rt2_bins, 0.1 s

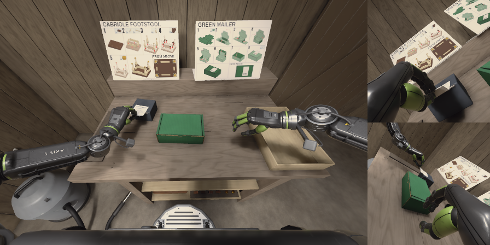R 403 -229 1007, 17 39 -90, 36 83 43, 26, tips 15 26 124, 24 68 126, 6 67 125, -10 40 66, -22 39 59. L 533 250 968, 74 -11 -67, -66 12 -74, 0, tips 15 -40 123, 23 -52 124, 6 -53 124, -10 -42 58, -21 -41 52. Base. Head 0 49. Camera 99 0 1404, 66 0 -75, 0 -100 0

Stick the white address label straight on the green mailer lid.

0 128 128 128 128 128 128 185 128 128 128 128 128 128 128 128 128 128 128 128 128 128 128 124 128 136 126 120 128 255 128 128 128 128 128 128 128 128 128 128 128 128 128 128 128 128 128 128 128 128
